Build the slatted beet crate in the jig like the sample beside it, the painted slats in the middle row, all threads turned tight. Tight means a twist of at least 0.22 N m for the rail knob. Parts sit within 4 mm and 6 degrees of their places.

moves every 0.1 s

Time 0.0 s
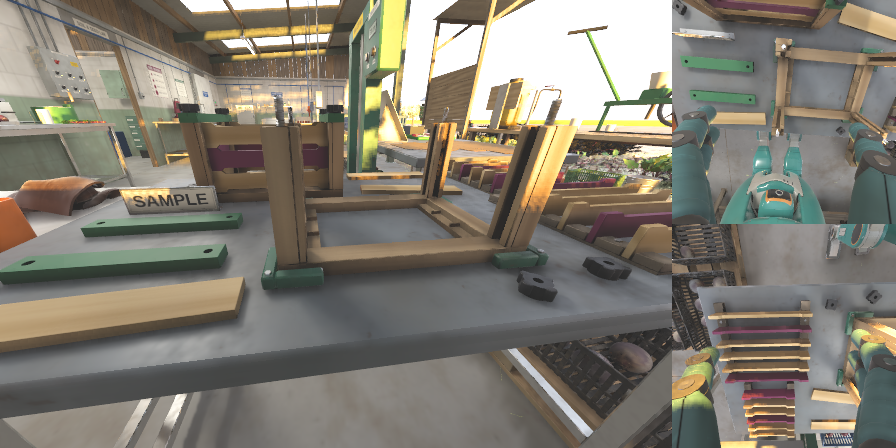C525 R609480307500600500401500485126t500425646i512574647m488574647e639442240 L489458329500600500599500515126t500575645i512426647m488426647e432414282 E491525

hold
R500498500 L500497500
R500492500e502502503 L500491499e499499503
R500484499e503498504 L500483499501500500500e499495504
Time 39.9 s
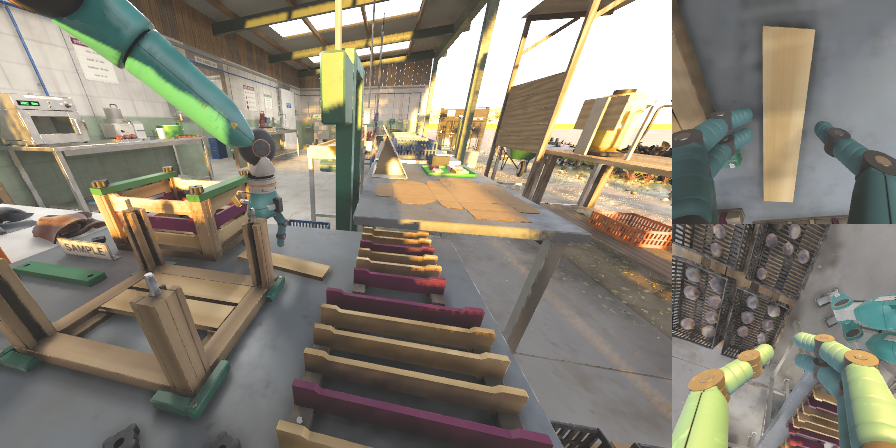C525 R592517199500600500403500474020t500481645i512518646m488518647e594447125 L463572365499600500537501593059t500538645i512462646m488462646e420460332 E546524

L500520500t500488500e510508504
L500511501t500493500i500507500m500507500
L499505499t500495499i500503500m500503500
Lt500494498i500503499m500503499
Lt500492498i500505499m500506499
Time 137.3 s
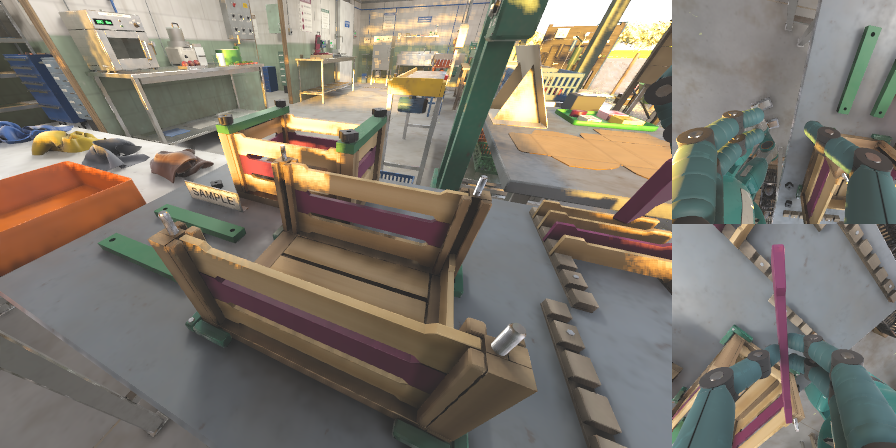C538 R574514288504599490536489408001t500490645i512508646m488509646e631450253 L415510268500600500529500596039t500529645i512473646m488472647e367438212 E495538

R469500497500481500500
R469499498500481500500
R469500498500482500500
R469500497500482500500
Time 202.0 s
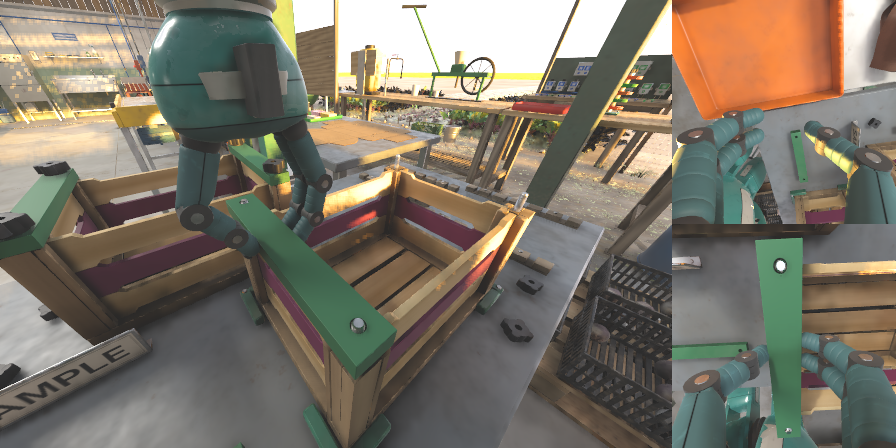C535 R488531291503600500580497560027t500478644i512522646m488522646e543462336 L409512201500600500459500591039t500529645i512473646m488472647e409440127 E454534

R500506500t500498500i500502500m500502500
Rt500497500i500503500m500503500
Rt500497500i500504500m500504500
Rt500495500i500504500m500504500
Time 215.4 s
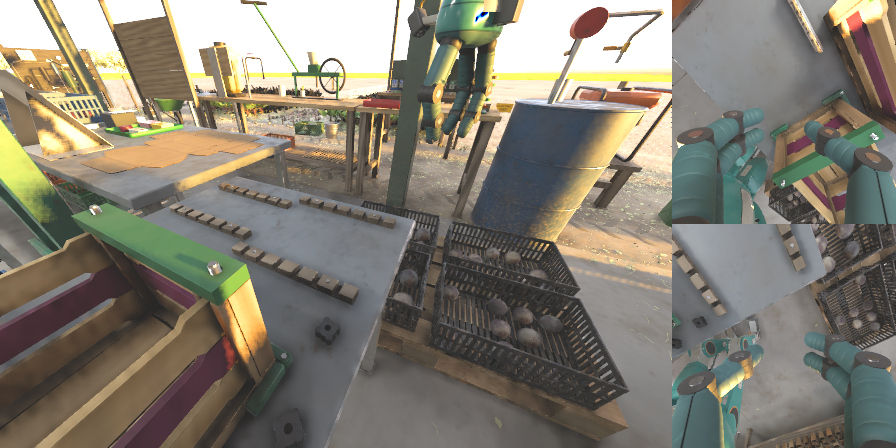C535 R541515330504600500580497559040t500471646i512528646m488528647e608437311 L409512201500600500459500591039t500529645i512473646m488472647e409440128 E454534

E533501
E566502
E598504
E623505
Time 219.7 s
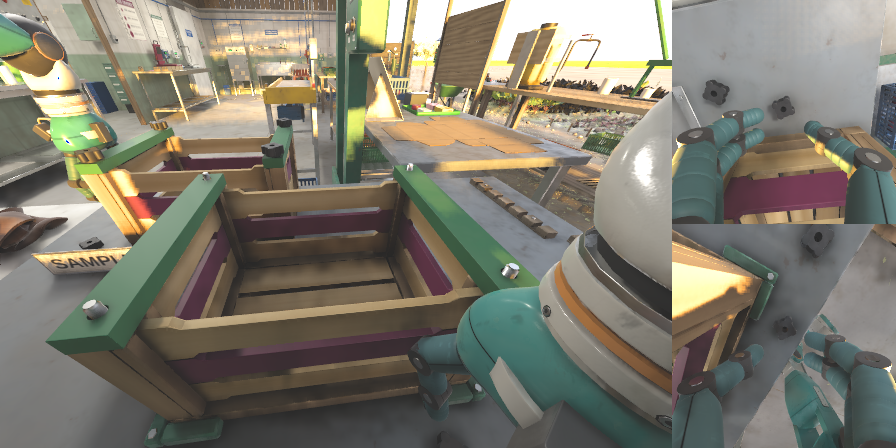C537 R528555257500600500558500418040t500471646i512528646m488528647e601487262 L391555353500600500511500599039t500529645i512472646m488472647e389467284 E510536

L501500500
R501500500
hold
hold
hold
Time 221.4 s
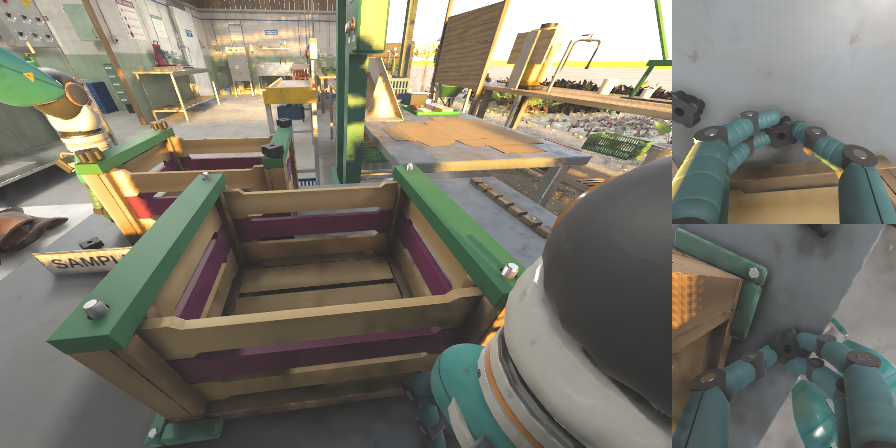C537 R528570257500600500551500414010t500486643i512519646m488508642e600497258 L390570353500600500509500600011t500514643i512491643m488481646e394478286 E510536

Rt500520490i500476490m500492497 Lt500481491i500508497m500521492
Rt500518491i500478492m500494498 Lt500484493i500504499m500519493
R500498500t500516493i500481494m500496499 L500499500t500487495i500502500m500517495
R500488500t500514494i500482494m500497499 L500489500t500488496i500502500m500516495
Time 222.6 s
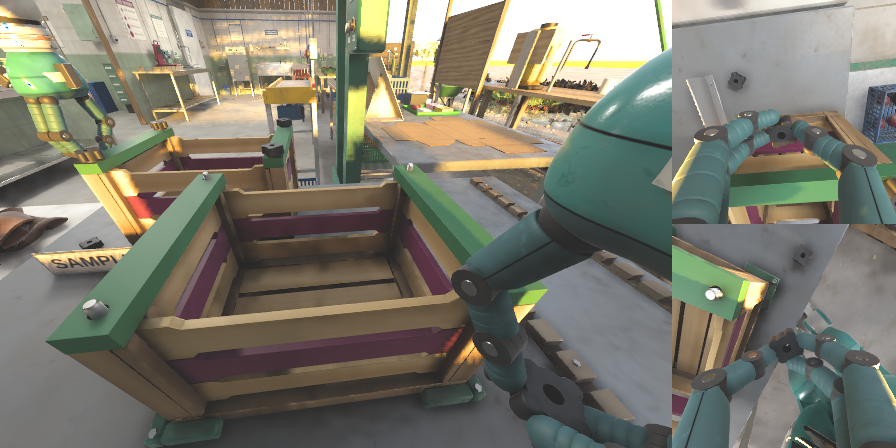C537 R528533258500600500554500416012t500485644i512519646m488509644e602472265 L391535353500600500506500600015t500516645i512487645m488481647e386455280 E510536

R502464526500465500500t500508498i500488497m500501500 L529461494500483499500t500494498i500502500m500511497
R503478531500459500500t500507498i500489497 L538474493499478499500m500510497
R504489532501459499500t500505499i500489497m500502501 L542487493499476499500t500491497i500503500m500510497
R503496527501465499500t500503499i500490497m500503501 L539495493499477499500
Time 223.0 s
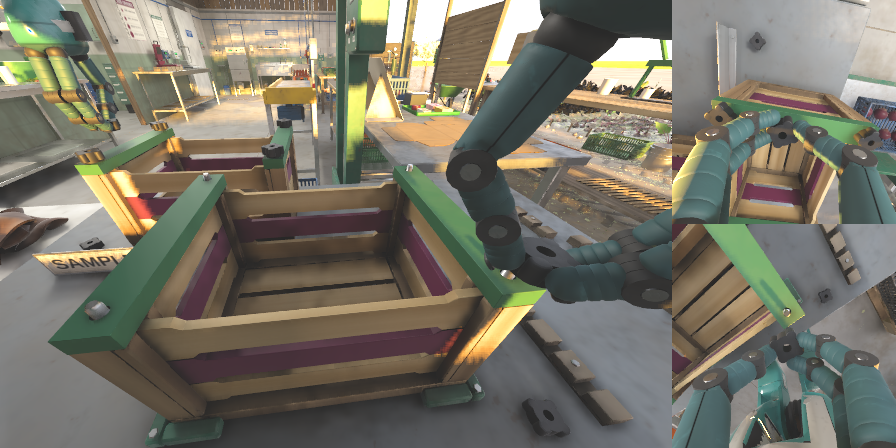C537 R530519271501600500592499460013t500485645i512520647m488510644e603464265 L407520350501600500475500597014t500517645i512489645m488482647e386448279 E510536

R502499522501471500500t500502499i500492497 L535498492499479499500t500493498i500501500m500509497
R502500523501468500500t500501500i500493498m500503501 L540500488499476499500t500495498i500499500m500509497
R503500528501462500500t500501500i500494498m500503501 L547500484499471499500t500497500i500498501m500507498
R504500532501457500500t500502499i500493498 L548500480499469499500t500498500i500497501e507490503
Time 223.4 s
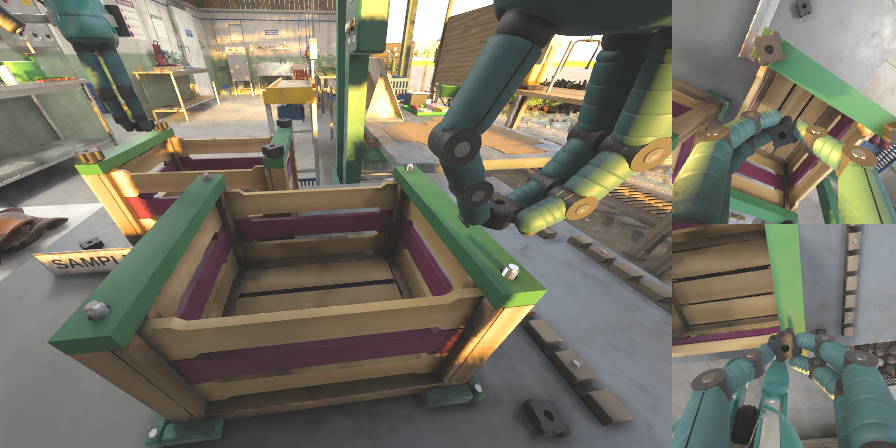C537 R531519282501600501600499509016t500483646i512519647m488513645e603464265 L425520344502600500441501581015t500517645i512489645m488482647e388446280 E510536

R504501535501453500500i500494499 L547500477500468499500t500499500i500497501m500506499e507490503
R504500536501452500500 L545500473500468499500i500497501m500505499
R504500535501452500500t500505498i500494498m500499500 L543501470500469499500m500504499
R504500535502451500500 L541500468500469498500t500498499i500498500
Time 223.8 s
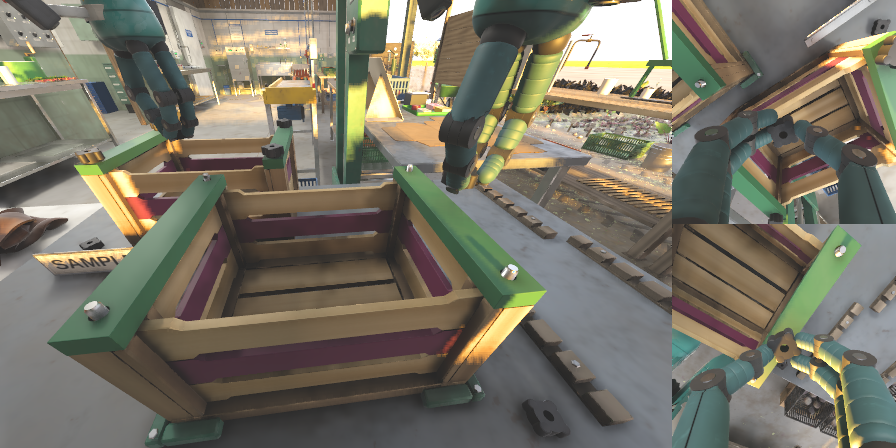C537 R533519297500600501570499571017t500482645i512518647m488514645e601464266 L445520333502600501411501545017t500518646i512485646m488482647e391442282 E510536

R504500536502451500500i500493498 L540501468500470498500
R504500536502452500500t500505499m500499500 L535504472499474499500i500499500m500503499
R504500535502452500500 L527508478499479499500
R504500535501452500500 L515506488500488499500t500497499i500501500m500505498
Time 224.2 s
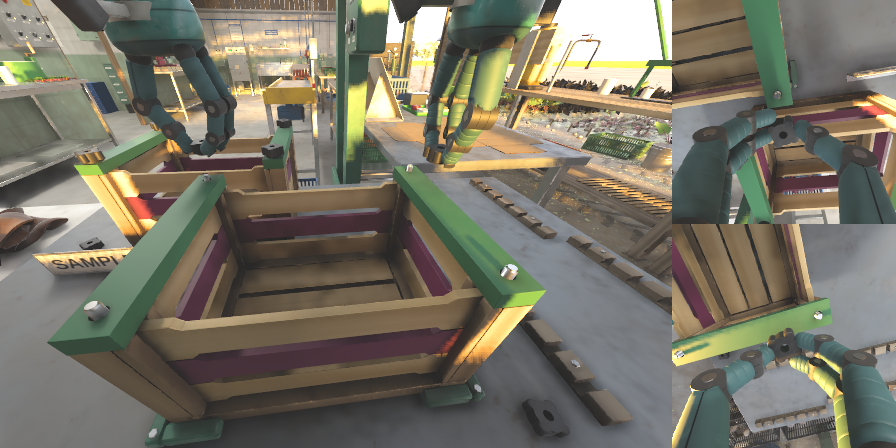C537 R535519313498600502505498600016t500483645i512518647m488513645e596464269 L460521320503600502400503508018t500518646i512484646m488482647e395441285 E510536

R504501534501454501500 Lt500496499
R503504528501462501500t500503499i500494498m500501500
R502507520502472500500t500502499i500495498m500502500
R501506510501484500500t500501500i500496499
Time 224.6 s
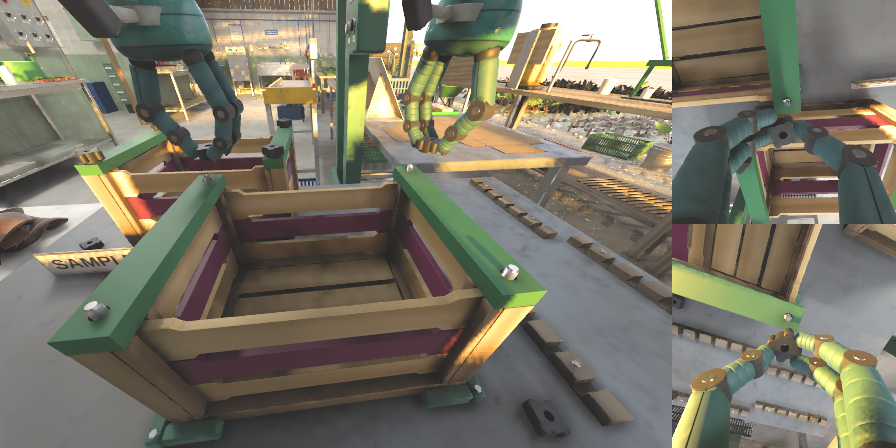C537 R537521325496600501450498587016t500483646i512518647m488513645e591465272 L461522319503600503400503505017t500518646i512485646m488482647e395441285 E510536

R501502503m500502501
R500500500t500503499i500495499 Lt500497499
Rt500504498m500499500
R500500500501500500500m500499500 Lm500504499
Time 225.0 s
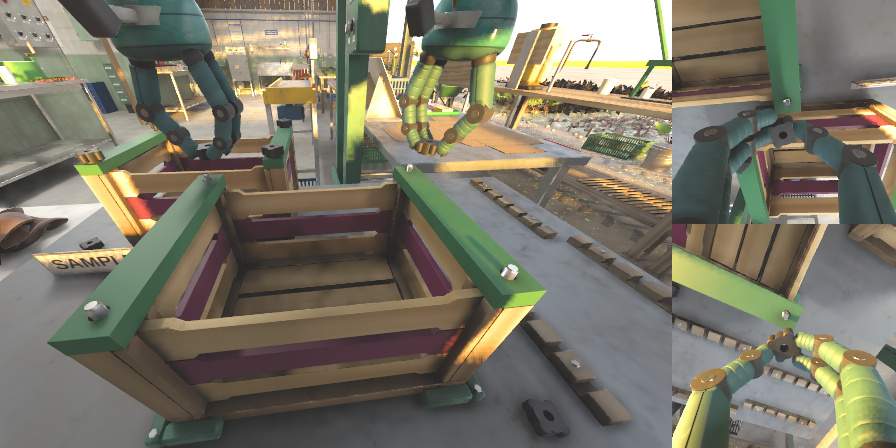C537 R537521325496600501446497584017t500482646i512518647m488515646e590466272 L461522319503600503400503505017t500518646i512485646m488482647e395441285 E510536

Rt500502499i500496498m500500499 Lt500498499
hold
Rt500503499i500495498m500500499 Li500499500
R498500499t500507498i500493498m500498500 L500501498499499500500t500496499i500501500m500505499
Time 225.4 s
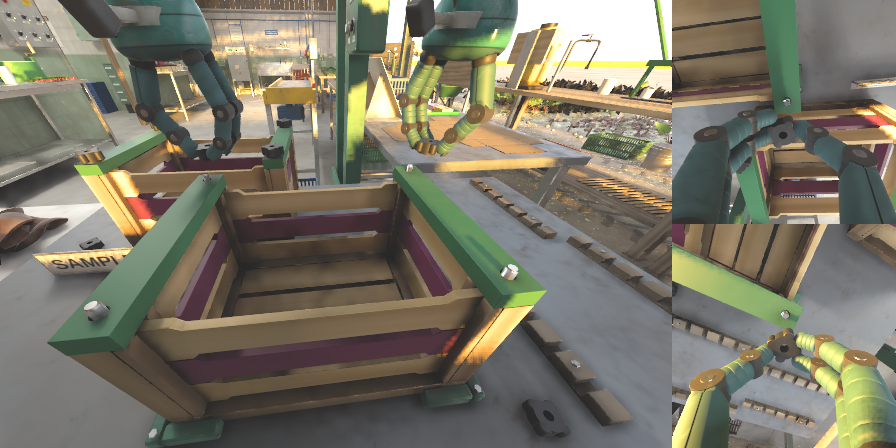C537 R537521326496600501446497584017t500482645i512518647m488515645e590465272 L461522319503600503400503505018t500518646i512485646m488482647e395441285 E510536

R491501496499500498500t500510497i500490497m500495499 L500502492498494501500m500506498
R485502493499499497500t500511496m500494498 L499503485498490502500t500495498e503495500
R486504493499499497500t500509497m500496499 L499505487499491502500
R491507495t500506498i500491497m500499500 L499507491499495502500t500497499m500505498
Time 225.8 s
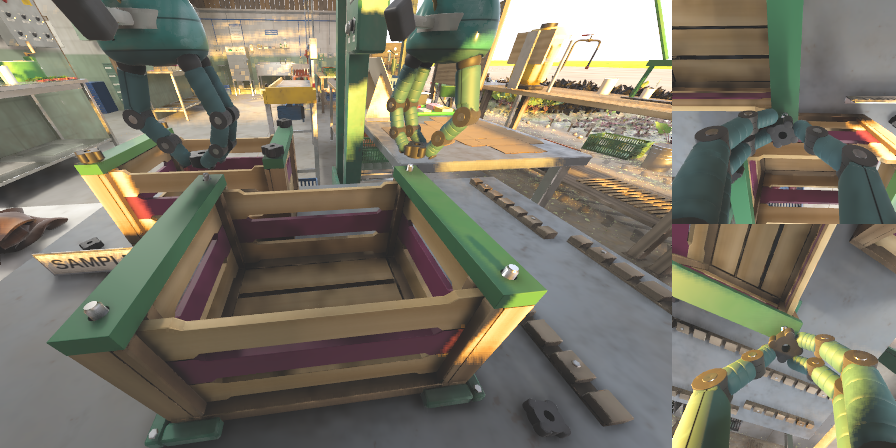C537 R532522323500600500445500584013t500484645i512519647m488510644e587465273 L461523315501600501400501494016t500517645i512486646m488482647e396440285 E510536

R496508498t500504499i500492498m500502501 L500508496499498501500i500499500
R499507500t500503499i500493498m500503501 L500507499
R500504502t500502499i500494498m500504501 L500504499m500506498
R500502502t500501499i500495498m500503501 L501502498t500496499i500501500
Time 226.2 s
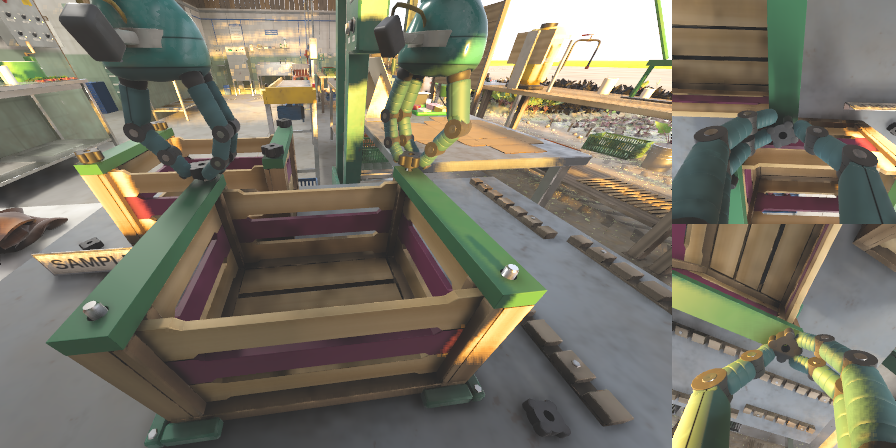C537 R531525323500600500445500584015t500483645i512519647m488513645e586467274 L461526314500600500400500492017t500518645i512485646m488482647e396441285 E510536

R499501501t500501500i500495499 Lm500507498
R498501499t500504499i500495499 L502500500t500495498
R498500498t500508497i500493498m500498499 L502500501m500506498
R499499498t500508497i500494498 L501500501m500505499
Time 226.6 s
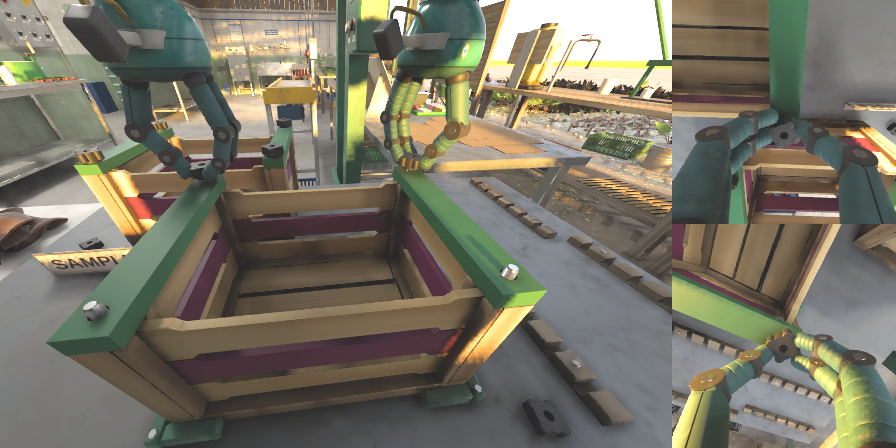C537 R531525323500600500446500584017t500482646i512517647m488514646e586467274 L461526314500600500400500492017t500519645i512486646m488483647e396441286 E510536

R500499497t500506498i500495498m500499500 L500500502t500495499m500504499
R500499498i500494498 L499500502m500505499
R501499499 L498500501t500494498
R501499500t500504499 L498500500t500495498
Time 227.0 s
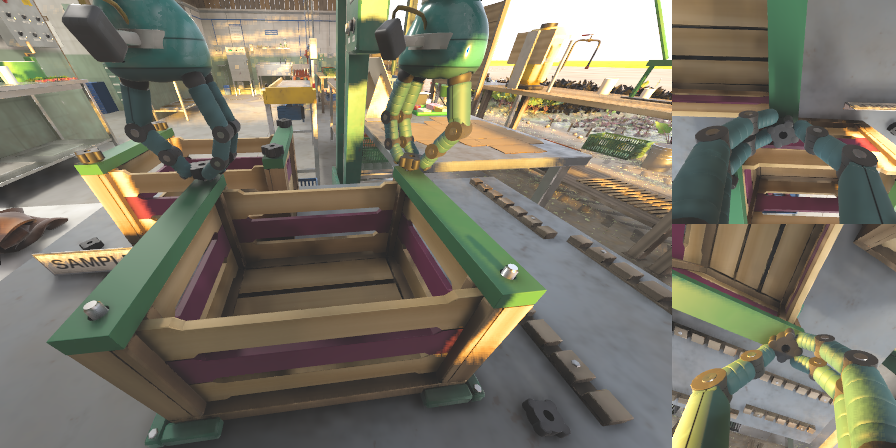C537 R531525323500600500445500584016t500483645i512519647m488513646e586467274 L460526314500600500400500492016t500518645i512486646m488482647e396441285 E510536

R501499501t500503499i500493498 L498500499t500497499i500499500m500505499
R501499502 L499500498t500498499
R500499502t500502499i500494498m500501500 L500501498t500499500i500498500m500505498
R499500502 L501501498
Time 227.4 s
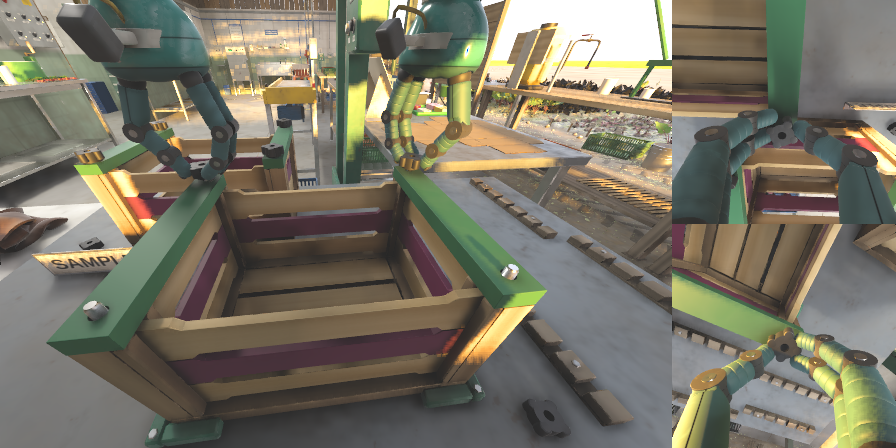C537 R531525323500600500445500584016t500482646i512518647m488513646e586467274 L460526314500600500400500492017t500517645i512485646m488481647e396441285 E510536

R499500501i500495499m500502500 L501501499
R500500499t500505499m500500501 L501501500t500497499i500501500m500506499
Rt500508498i500494499m500498500 L500501500t500495498m500506498
Ri500493498 Li500502499
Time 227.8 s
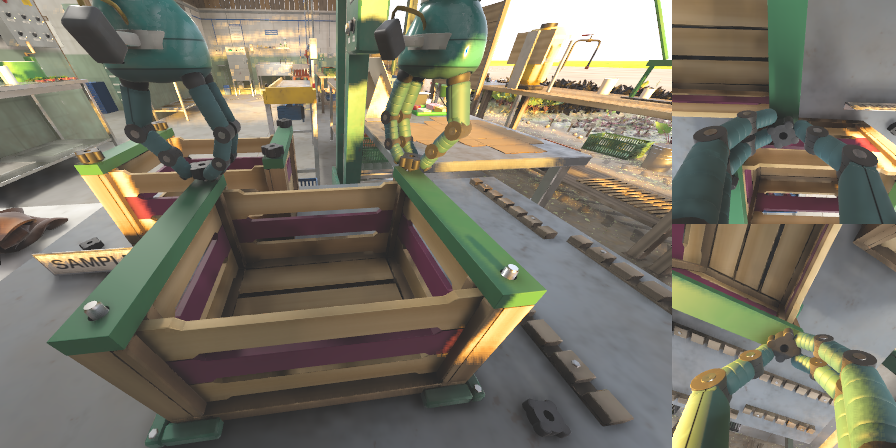C537 R531525323500600500445500584016t500482646i512518647m488514646e586467274 L461526314500600500400500492017t500518646i512485646m488482647e396441285 E510536

Rt500505498i500494498m500499499
Rt500503499m500501500 Lt500496499i500501500
R500500500500503500500t500502499i500496499 L500501500500503500500t500497499m500505499
R500500498500522500500t500501500i500499500m500500501 L499501501500523500500t500499500m500502500
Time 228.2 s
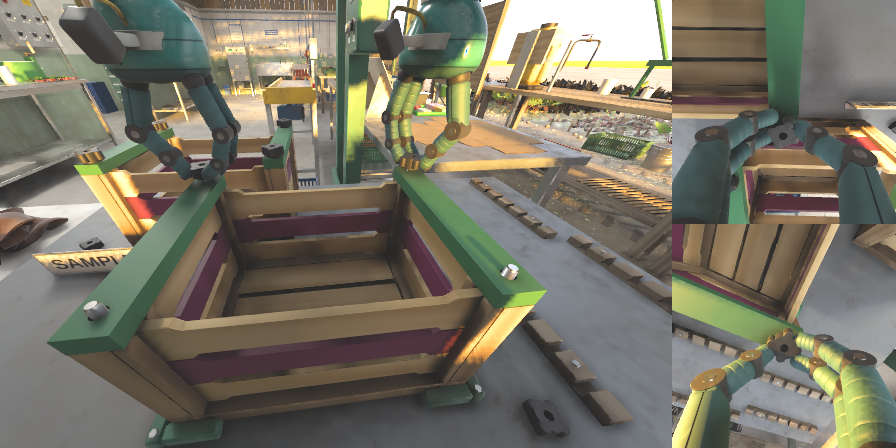C537 R531525323500600500451500587016t500482646i512518647m488513646e586467274 L461526314500600500400500498016t500518645i512486646m488482647e396441285 E510536

R500500497500543500500t500499500i500501500m500501500 L497500502500544500500t500501500i500499500m500499500
R499500497499552500500t500498500i500502500m500502500 L497500503500553500500i500498500
R498500497499553500500 L498501503500555500500e500501500
R498501497499553500500 L498501504500555501500
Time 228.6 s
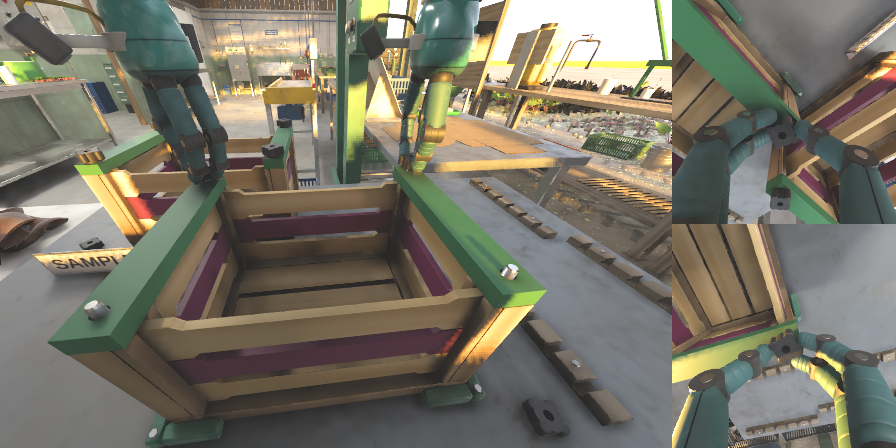C537 R531525321500600500525500597021t500480646i512520647m488515646e587468273 L459526315500600500428500570019t500519645i512485646m488480647e395443285 E510536

R498500497500554500500 L499500504501555501500
R498501498500554500500 L499500504500555500500
R498501498499554500500 L500500503500555500500
R498500499499554500500 L501500503500555500500e501501501
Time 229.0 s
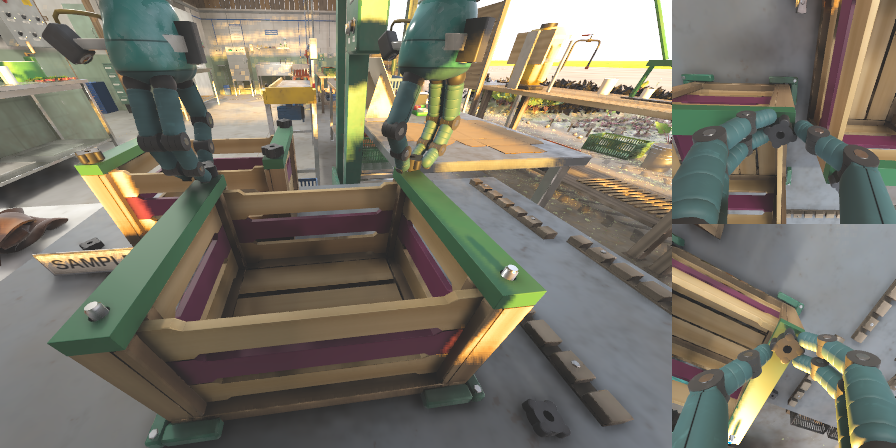C537 R530525321500600500587500549021t500480646i512521647m488515646e586468273 L459527316500600500503500600020t500519645i512485646m488479647e395445285 E510536

R497500499499554500500 L501500503500555500500
R497501499499554500500 L501500503500555500500m500503500
R497501500499553500500 L501500503501555500500m500504499e502502502
R497500500500553500500i500499499 L502501502501555500500
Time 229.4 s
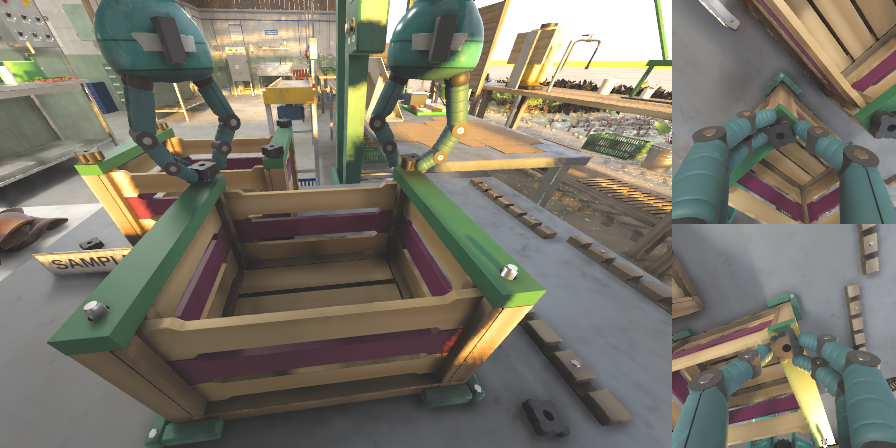C537 R529525321500600500596500471021t500480646i512521647m488515646e585469274 L460526317500600500575500566020t500519645i512485646m488479647e395445286 E510536

R496500501500554500500 L503501502501555500500
R497500502499554500500 L503500502500555500500m500504499
R497500502499553500500 L503500501500555500500m500504499e503500502
R497500503500553500500 L504500500501555500500m500504499
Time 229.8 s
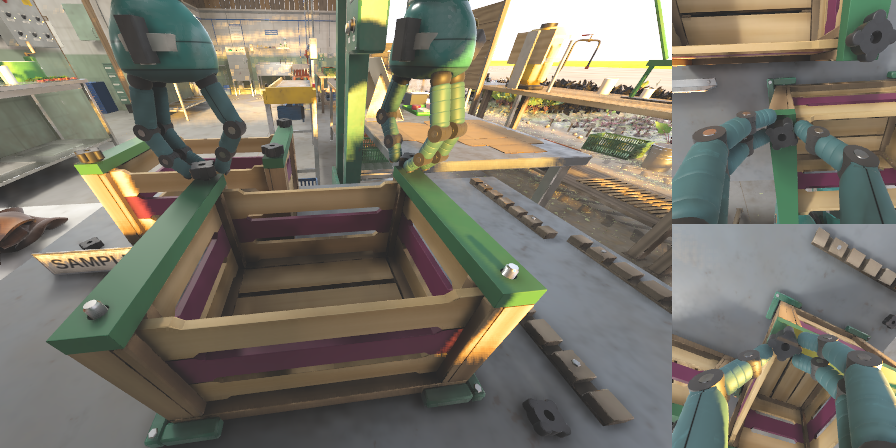C537 R528525322500600500545500411021t500480646i512521647m488515646e584470274 L461526317500600500599500489019t500519645i512485646m488481647e396446287 E510536

R498500503500554500500i500498500 L504500500501555500500m500504499
R499500503499554500500 L503500499500555500500
R500500504499553500500 L503500499500555500500e501501501
R500500504500553500500 L503500498500555500500
